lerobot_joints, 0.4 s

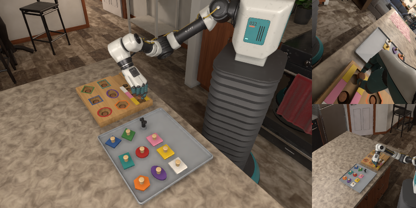R joints 28 47 97 84 -103 -56, 451 -365 58, 1 0 -100, 24 97 0, 8, tips 15 30 124, 15 61 125, 7 45 63, -10 42 56, -22 42 51. Torso joints 376. Base. Camera 1086 105 662, -66 -40 -64, -51 86 -1
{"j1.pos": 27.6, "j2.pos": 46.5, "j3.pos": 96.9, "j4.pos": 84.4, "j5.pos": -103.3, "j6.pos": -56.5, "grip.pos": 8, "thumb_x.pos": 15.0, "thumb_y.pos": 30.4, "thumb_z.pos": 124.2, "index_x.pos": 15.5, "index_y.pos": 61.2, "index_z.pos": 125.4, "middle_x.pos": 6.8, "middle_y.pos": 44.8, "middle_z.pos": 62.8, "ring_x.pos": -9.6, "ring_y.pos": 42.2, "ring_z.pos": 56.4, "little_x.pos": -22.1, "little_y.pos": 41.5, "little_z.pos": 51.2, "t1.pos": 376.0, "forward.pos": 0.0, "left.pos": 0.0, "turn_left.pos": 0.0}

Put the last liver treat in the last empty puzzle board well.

{"j1.pos": 25.8, "j2.pos": 46.5, "j3.pos": 95.3, "j4.pos": 84.1, "j5.pos": -102.4, "j6.pos": -60.0, "grip.pos": 0, "thumb_x.pos": 16.0, "thumb_y.pos": 42.2, "thumb_z.pos": 120.9, "index_x.pos": 17.3, "index_y.pos": 49.5, "index_z.pos": 121.6, "middle_x.pos": 6.7, "middle_y.pos": 44.9, "middle_z.pos": 62.8, "ring_x.pos": -9.8, "ring_y.pos": 41.6, "ring_z.pos": 56.8, "little_x.pos": -21.6, "little_y.pos": 41.7, "little_z.pos": 51.6, "t1.pos": 375.9, "forward.pos": 0.0, "left.pos": 0.0, "turn_left.pos": 0.0}
